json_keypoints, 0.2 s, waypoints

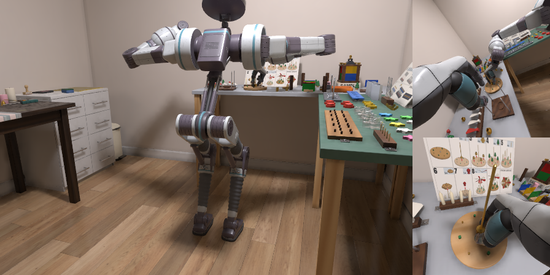R 668 -97 842, 24 33 -91, 81 -59 0, 17, tips 21 32 153, 23 83 155, 9 55 80. L 573 241 1088, 7 -37 -93, -19 91 -38, 32, tips 21 -32 153, 30 -84 155, 6 -84 154. Base. Camera -1533 -491 1032, 91 33 -26, 34 -94 -2
{"right": {"points": [639.3, -136.4, 951.8, 652.7, -86.2, 842.1, 682.5, -108.0, 841.9], "thumb": [21.3, 31.5, 153.3], "index": [22.8, 82.6, 154.8], "middle": [8.5, 55.1, 80.2]}, "left": {"points": [564.6, 285.8, 1198.9, 568.0, 264.7, 1078.0, 578.1, 217.9, 1097.5], "thumb": [21.4, -32.0, 153.0], "index": [29.7, -83.7, 154.9], "middle": [5.9, -84.4, 154.3]}, "base": [0.0, 0.0, 0.000]}

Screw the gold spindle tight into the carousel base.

{"right": {"points": [659.0, -148.2, 952.0, 651.0, -94.9, 843.2, 686.5, -102.2, 843.1], "thumb": [21.3, 32.4, 153.5], "index": [22.9, 83.5, 154.8], "middle": [8.5, 54.1, 86.2]}, "left": {"points": [564.6, 284.9, 1199.2, 567.9, 264.0, 1078.3, 577.9, 217.4, 1097.6], "thumb": [21.3, -31.2, 153.2], "index": [29.7, -83.9, 155.0]}, "base": [-0.1, 0.1, 0.000]}
